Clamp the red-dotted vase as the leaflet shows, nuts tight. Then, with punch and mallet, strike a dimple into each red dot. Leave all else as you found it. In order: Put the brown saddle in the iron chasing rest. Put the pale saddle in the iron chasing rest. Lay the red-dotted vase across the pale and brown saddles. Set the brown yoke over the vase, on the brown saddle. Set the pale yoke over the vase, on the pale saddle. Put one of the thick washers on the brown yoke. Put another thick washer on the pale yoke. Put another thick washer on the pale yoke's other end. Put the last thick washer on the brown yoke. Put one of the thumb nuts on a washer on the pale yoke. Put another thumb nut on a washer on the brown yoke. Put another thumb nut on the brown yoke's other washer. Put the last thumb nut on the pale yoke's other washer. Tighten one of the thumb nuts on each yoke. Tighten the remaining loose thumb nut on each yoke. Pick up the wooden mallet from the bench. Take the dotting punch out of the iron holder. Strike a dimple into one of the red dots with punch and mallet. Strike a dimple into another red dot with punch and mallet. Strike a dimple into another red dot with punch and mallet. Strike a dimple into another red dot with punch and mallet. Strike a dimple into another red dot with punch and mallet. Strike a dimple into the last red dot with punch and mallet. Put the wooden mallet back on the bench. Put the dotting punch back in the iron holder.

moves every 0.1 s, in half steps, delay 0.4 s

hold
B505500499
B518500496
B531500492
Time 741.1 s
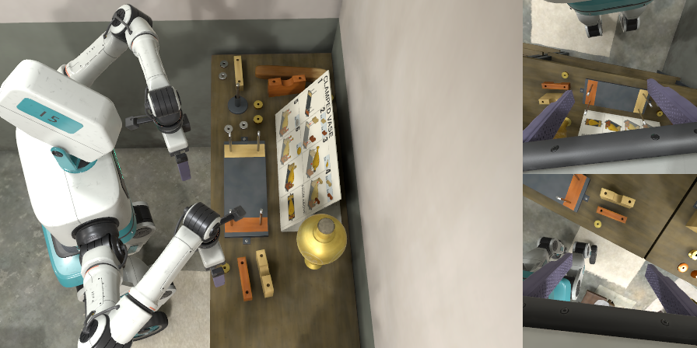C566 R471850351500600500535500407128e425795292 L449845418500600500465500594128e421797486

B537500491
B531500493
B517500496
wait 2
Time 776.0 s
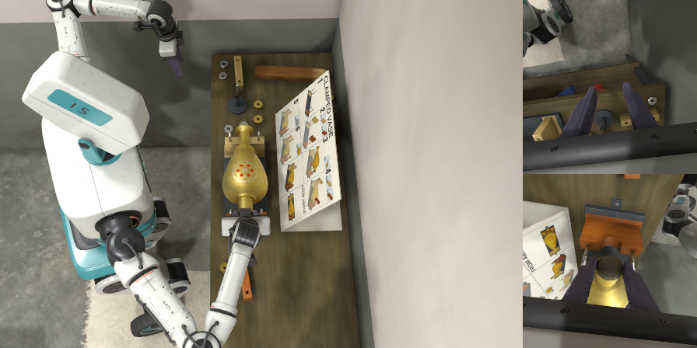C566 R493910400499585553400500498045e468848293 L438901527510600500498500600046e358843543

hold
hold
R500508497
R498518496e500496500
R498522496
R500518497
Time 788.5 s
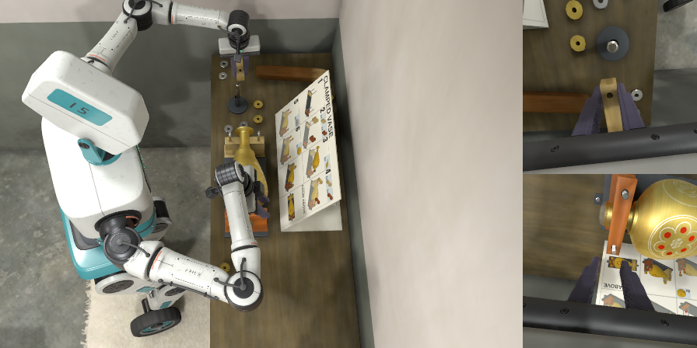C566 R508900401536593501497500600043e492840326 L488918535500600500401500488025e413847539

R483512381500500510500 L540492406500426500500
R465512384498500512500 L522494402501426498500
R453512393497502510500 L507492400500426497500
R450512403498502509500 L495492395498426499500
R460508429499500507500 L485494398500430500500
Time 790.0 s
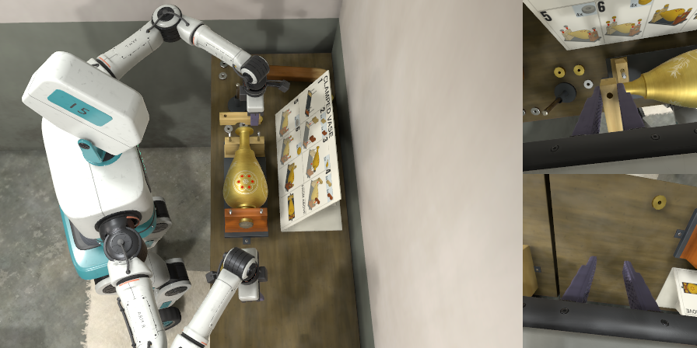C566 R503901343519598501498500600046e447844282 L499899477500600500502500400025e438836520

L514498470
L516502464
L511508473500498497500
L506514487
L502514494
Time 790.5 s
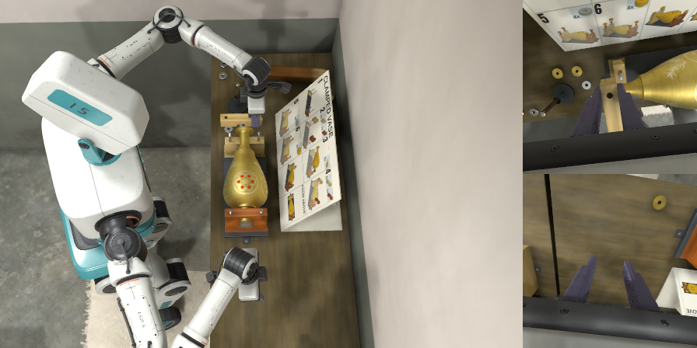C566 R503901343519598501498500600046e447844282 L500898475499600500502500400025e439836519

L501512498
L500512500
L500512500
L500512500
L500510500
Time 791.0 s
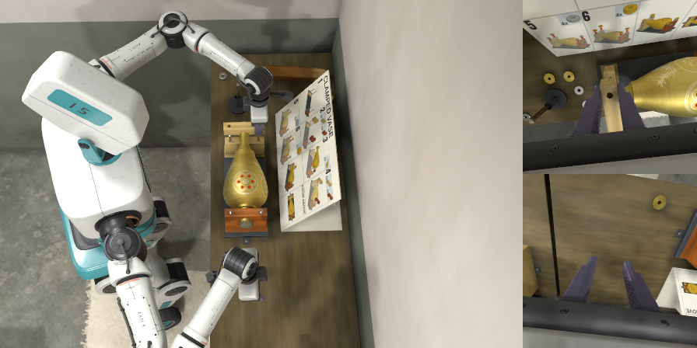C566 R503901344519598501498500600046e447844282 L503901470501600500503500400025e442837515

L503508497
L505506497
L505502497
L505500497
hold
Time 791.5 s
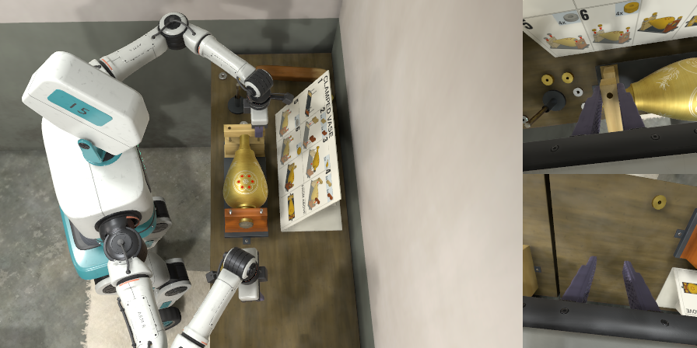C566 R503901344519598501498500600046e447844282 L503904470500600500503500400025e442839515

hold
L503502500
L500508503
L499514502
L499516502500500500500
L499520502
L500524500
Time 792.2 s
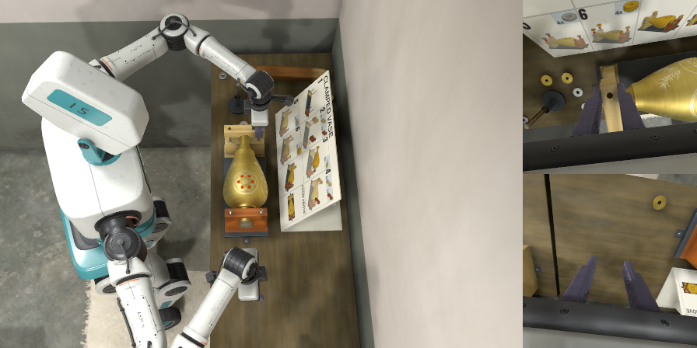C566 R502901343519598501498500600046e447844282 L503905469500600500502500400025e443839514

L500528500
L500528500
L500522500
L500516500500500500510
L500510500
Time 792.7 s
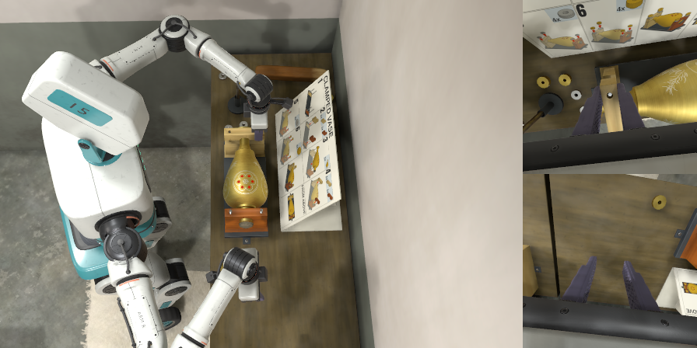C566 R503901343519598501498500600046e447844282 L502912470500600500503500400025e442843515

L500506500
hold
hold
hold
hold
